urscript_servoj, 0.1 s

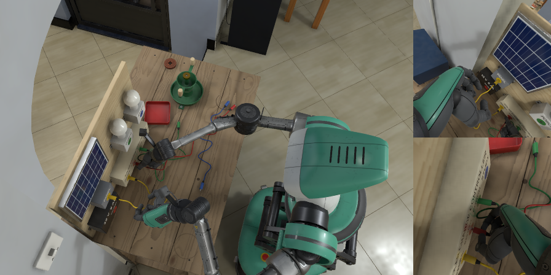R joints 103 1 -82 48 -114 77 -21, 734 53 58, 52 57 -63, -1 -74 -68, 0, tips 17 36 106, 18 57 109, 6 44 64, -10 42 57, -22 42 52. L joints 104 53 -47 104 61 -100 123, 610 235 320, 57 -54 -62, -45 -84 31, 13, tips 17 -28 107, 17 -67 108, 6 -43 74, -10 -40 66, -21 -39 59. Torso joints 145. Base. Camera 382 490 1423, 9 -42 -90, -96 -28 4
servoj([1.7958, 0.0092, -1.4316, 0.8355, -1.9972, 1.3494, -0.3644]) # right
rq_move(255) # right
set_thumb([0.017, 0.036, 0.106]) # right
set_index([0.018, 0.057, 0.109]) # right
set_middle([0.006, 0.044, 0.064]) # right
set_ring([-0.010, 0.042, 0.057]) # right
set_little([-0.022, 0.042, 0.052]) # right
servoj([1.8096, 0.9243, -0.8276, 1.8238, 1.0603, -1.7401, 2.1426]) # left
rq_move(222) # left
set_thumb([0.017, -0.028, 0.107]) # left
set_index([0.017, -0.067, 0.108]) # left
set_middle([0.006, -0.043, 0.074]) # left
set_ring([-0.010, -0.040, 0.066]) # left
set_little([-0.021, -0.039, 0.059]) # left
set_torso([0.145])
set_base([0.000, 0.000, 0.0000])

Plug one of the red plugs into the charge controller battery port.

servoj([1.7993, -0.0182, -1.4262, 0.7618, -1.9905, 1.3309, -0.4186]) # right
rq_move(254) # right
set_thumb([0.022, 0.063, 0.085]) # right
set_index([0.025, 0.029, 0.084]) # right
set_middle([0.007, 0.045, 0.063]) # right
set_ring([-0.011, 0.043, 0.056]) # right
set_little([-0.022, 0.042, 0.051]) # right
servoj([1.8090, 0.9201, -0.8310, 1.8183, 1.0570, -1.7379, 2.1413]) # left
set_thumb([0.017, -0.027, 0.107]) # left
set_index([0.017, -0.066, 0.108]) # left
set_middle([0.006, -0.044, 0.074]) # left
set_little([-0.021, -0.038, 0.059]) # left
